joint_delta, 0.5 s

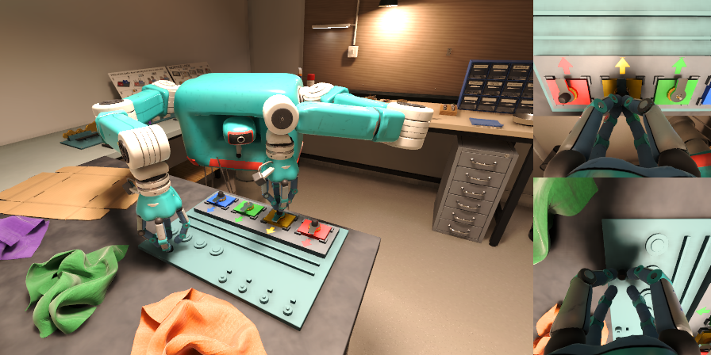R joints 97 15 -70 50 89 -92 -63, 561 -4 841, 0 0 -100, -47 88 0, 23, tips 0 -18 123, 19 0 123, 0 18 123, -19 0 123. L joints 79 61 -56 116 -86 98 10, 421 213 871, 0 -1 -100, 47 -88 1, 3, tips 0 7 125, 8 0 125, 0 -9 124, -8 0 125. Torso joints 306. Base. Camera 955 319 1221, -86 -22 -46, -23 97 -3

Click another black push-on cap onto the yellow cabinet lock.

R501498500495500500498501t500500500i500500500m500500500r500500500 L486498492501484489496497t500489494i486500493m500514493r514500493 B500500500
